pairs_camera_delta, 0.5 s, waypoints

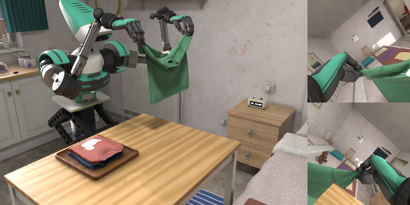R -50 -248 1154, 51 86 -2, 69 -41 -60, 0, tips 14 42 124, 22 50 126, 6 46 123, -12 47 122, -28 49 109. L 169 -340 1403, 40 91 -14, -54 35 76, 0, tips 13 -41 124, 22 -51 126, 6 -53 126, -12 -47 122, -28 -49 109. Base. Camera 604, -2 -94 -33

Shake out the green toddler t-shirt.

R: position x=+13 y=+16 z=-32 rotation rx=-1.3 ry=+1.3 rz=-1.7 thumb thumb_x=+8 thumb_y=+41 thumb_z=-26 index index_x=-3 index_y=-25 index_z=-13 middle middle_x=-1 middle_y=-8 middle_z=-5 | L: position x=+15 y=+20 z=-27 rotation rx=-1.7 ry=-0.3 rz=-1.7 thumb thumb_x=+8 thumb_y=-42 thumb_z=-25 index index_x=-4 index_y=+25 index_z=-13 middle middle_x=-1 middle_y=+14 middle_z=-7 ring ring_x=+0 ring_y=-1 ring_z=+0 | base forward=+0 left=+0 turn_left=+0.0
